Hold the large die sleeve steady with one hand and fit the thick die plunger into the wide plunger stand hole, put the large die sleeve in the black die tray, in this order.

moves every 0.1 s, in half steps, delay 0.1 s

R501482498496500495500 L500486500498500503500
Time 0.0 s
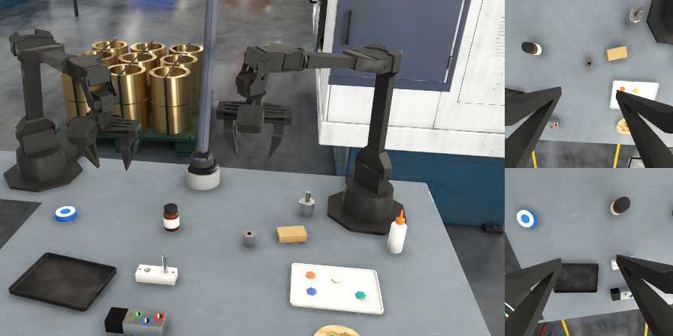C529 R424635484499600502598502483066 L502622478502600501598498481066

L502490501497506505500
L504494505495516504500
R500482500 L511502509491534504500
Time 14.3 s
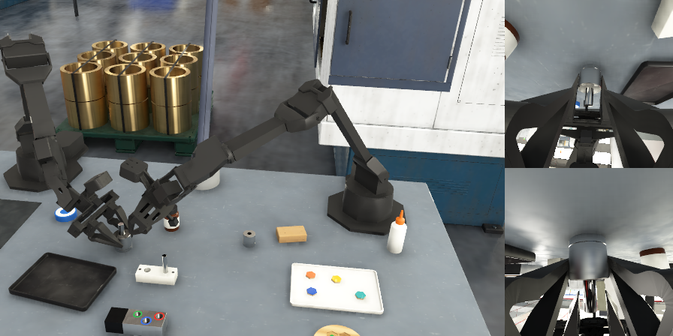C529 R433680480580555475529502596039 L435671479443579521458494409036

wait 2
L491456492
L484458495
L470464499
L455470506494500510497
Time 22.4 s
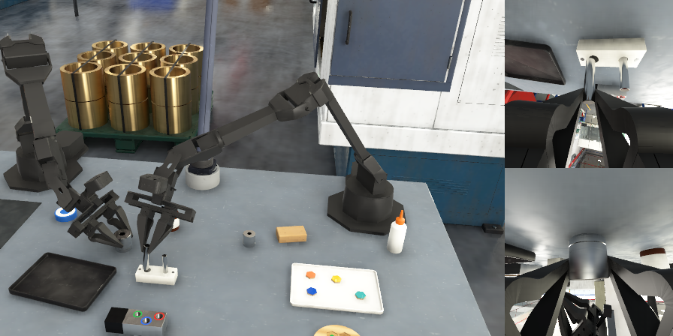C529 R433680480580555475528502596039 L444666454472568432593503464012

L500488493
L500486493498500503500
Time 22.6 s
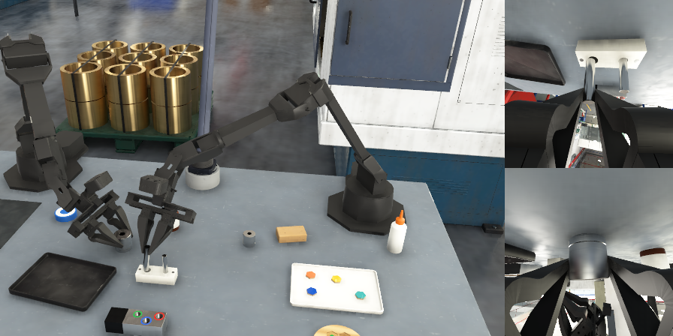C529 R433680480580555475528502596039 L445667454471568432593503464012

L499484495
L499482497498500503500
L500478500497500505500
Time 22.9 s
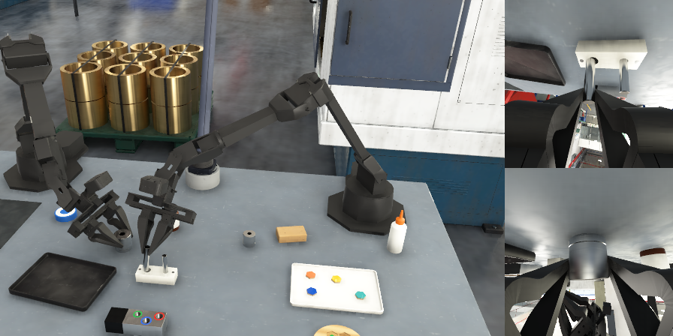C529 R433680480580555475528502596039 L444667454471568432593503463012

L498476503
L497472505
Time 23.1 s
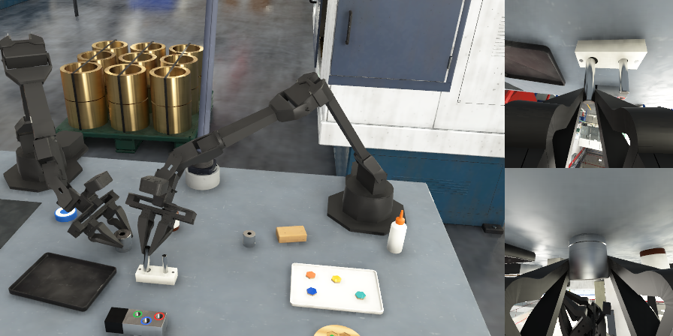C529 R433680480580555475528502596039 L445667454471567432593503463012

L495474504501500503500
L495478501504500498500
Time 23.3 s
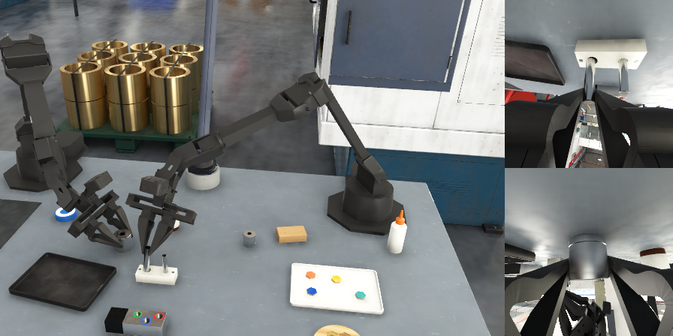C529 R433680480580555475528502596039 L445667454471567432593503464012

L492484498504500493500
L489488491505498491500
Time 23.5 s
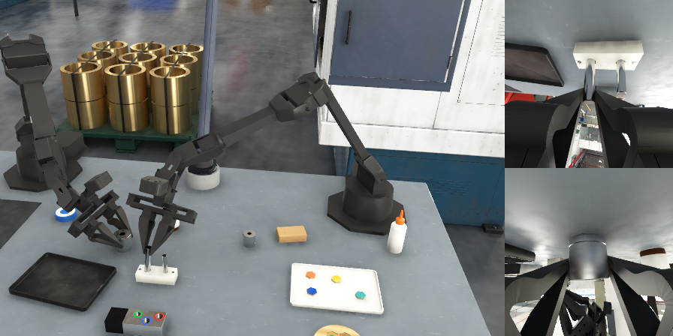C529 R433680480580555475528502596039 L445667454473569433593501464012

L487494487505498491500
L489496484505496491500
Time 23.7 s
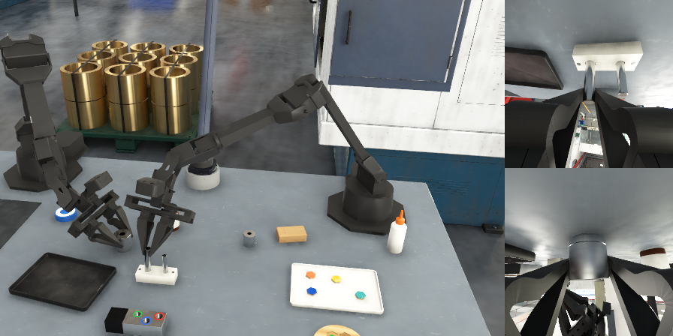C529 R433680480580555475528502596039 L445668454476571434593498464012

L490498485504496493500
L492496486502496497500
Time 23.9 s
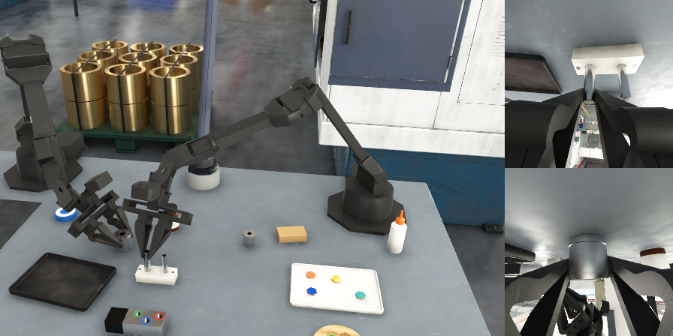C529 R433680480580555475528502596039 L444670453480573435593494464012

L494492487500498500500
L495492488
